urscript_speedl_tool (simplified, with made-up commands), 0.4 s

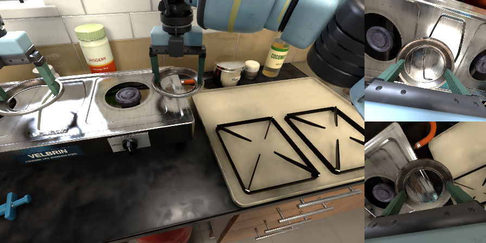R -10 248 413, 1 100 0, 100 -1 -5, 102. L -359 238 337, 0 100 0, 98 0 21, 102. Base. Head -12 45. Camera 1232, 0 71 71, 100 0 0

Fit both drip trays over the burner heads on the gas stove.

right: speedl(in_tool([0.000, 0.000, 0.000, 0.00, 0.00, 0.00]), a=5)
right: rq_move(0)
left: speedl(in_tool([0.000, 0.000, 0.000, 0.00, 0.00, 0.00]), a=5)
left: rq_move(1)
set_base([-0.002, 0.015, 0.000])
set_head([0.00, 0.00])
